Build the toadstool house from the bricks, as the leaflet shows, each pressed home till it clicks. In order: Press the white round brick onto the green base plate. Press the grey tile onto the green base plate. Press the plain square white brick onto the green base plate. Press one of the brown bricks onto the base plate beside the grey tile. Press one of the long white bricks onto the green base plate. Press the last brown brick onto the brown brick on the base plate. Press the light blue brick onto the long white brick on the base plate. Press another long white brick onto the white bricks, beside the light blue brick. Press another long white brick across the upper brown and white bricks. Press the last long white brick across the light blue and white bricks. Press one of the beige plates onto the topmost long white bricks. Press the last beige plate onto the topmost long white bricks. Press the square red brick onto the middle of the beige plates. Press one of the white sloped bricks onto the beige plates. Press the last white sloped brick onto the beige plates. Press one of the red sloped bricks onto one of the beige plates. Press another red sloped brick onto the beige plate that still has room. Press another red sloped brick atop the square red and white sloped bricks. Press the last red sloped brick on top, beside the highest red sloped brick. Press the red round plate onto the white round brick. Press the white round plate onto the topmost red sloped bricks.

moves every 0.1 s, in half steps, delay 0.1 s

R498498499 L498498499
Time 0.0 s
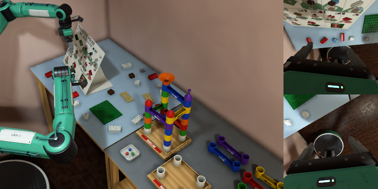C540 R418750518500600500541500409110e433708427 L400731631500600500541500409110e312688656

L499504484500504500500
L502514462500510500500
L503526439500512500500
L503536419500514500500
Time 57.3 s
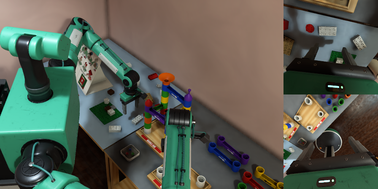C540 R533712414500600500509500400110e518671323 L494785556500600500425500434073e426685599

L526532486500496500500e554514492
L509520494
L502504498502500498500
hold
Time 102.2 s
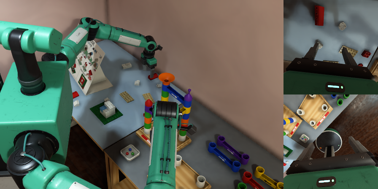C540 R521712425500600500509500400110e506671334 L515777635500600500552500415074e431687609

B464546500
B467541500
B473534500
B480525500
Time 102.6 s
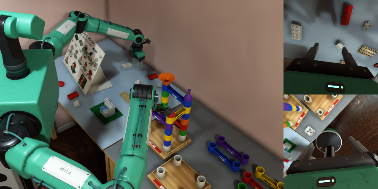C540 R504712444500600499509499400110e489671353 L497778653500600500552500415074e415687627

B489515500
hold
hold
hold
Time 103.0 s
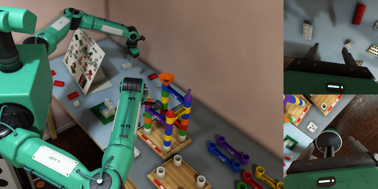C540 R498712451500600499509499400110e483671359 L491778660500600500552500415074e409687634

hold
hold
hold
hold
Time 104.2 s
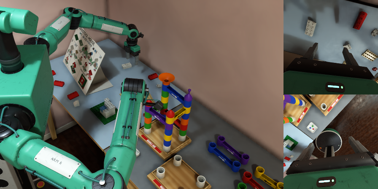C540 R498712451500600500509500400110e483671359 L490775662500600500568500427079e408687634

L479522544500436500500
L479524544500436500500
L481524543502436500500
L479524544502436500500e523512495
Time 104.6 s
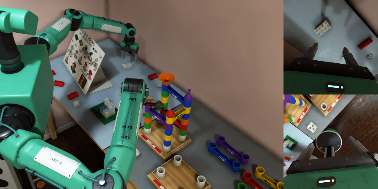C540 R498712451500600500509500400110e483671359 L486779672500600499595500468079e409689634

L478526542500436500500
L483528534500436500500
L485532526500438500500
L491528516502450500500
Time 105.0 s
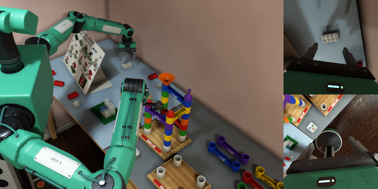C540 R498712451500600500509500400110e483671359 L482786682500600500599500516079e413692632

L495522507502464500500
L496510501500482500500
hold
hold
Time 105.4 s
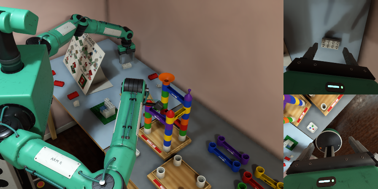C540 R498712451500600500509500400110e483671359 L481791684500600500590500543079e415696631

hold
hold
L497496497
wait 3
L495510497
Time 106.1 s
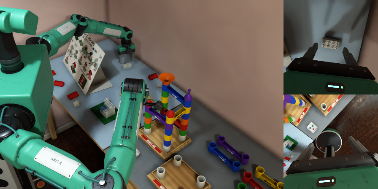C540 R498712451500600500509500400110e483671359 L481791684500600500590500543079e415695631

L493524497
L495534497
L497536497
L497526497
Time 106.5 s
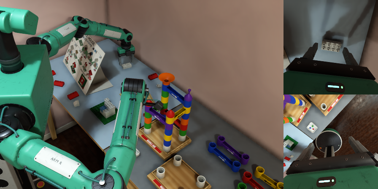C540 R498712451500600500509500400110e483671359 L480796684500600500590500543079e417698630

L498510498
hold
hold
L499496496500500500473
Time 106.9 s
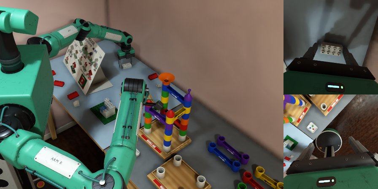C540 R498712451500600500509500400110e483671359 L480800684500600500590500543079e418701629

hold
hold
hold
L498492498
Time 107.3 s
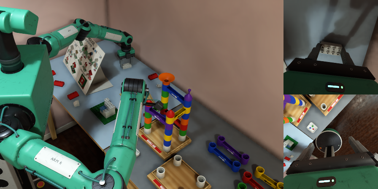C540 R498712451500600500509500400110e483671359 L480800684500600500590500543062e419701629

L498464498
L499434494e479456515
L500430473502512500500
L502446444500524500500
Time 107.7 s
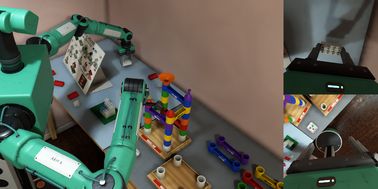C540 R498712451500600500509500400110e483671359 L480792683500600500591500542062e415696631

L503462420500528500500
L505472403500530500500
L506480394498530500500
L505482390498530500500
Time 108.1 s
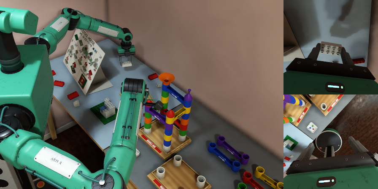C540 R498712451500600500509500400110e483671359 L482784665500600501598499521062e404688635

L501484391500528500500
L496484390500528500500
L491484392498530500500
L487484392498530500500
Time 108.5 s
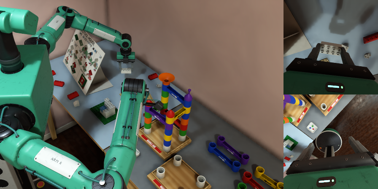C540 R498712451500600500509500400110e483671359 L482781642501600501600499499062e398686636

L481486396500528500500
L477488394500528500500
L471488394498530500500
L467488397498530502500e502496502
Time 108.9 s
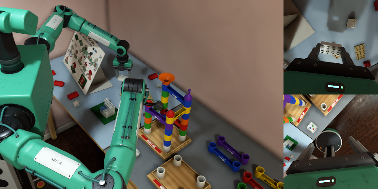C540 R498712451500600500509500400110e483671359 L478779619501600501597499477062e395685636

L464490399500528502500e506494501
L461492398500530500500
L457496399498530500500
L454498402498528500500
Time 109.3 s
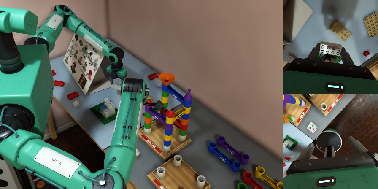C540 R498712451500600500509500400110e483671359 L470777597500600501590500455062e395684636

L454498402500528500500
L454502402500530500500
L458506409500530500500
L460510419500530500500
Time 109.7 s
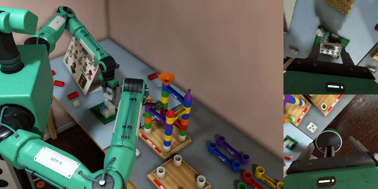C540 R498712451500600500509500400110e483671359 L462777578501600501579500439062e398686635

L468516437500528500500e543512493
L476520458498526500500
L489510478498518500500
L494502493
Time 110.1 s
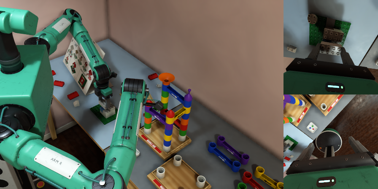C540 R498713451500600500509500400110e483671359 L455781564501600500565500424062e406689634

hold
hold
L500498498
hold
L500500498
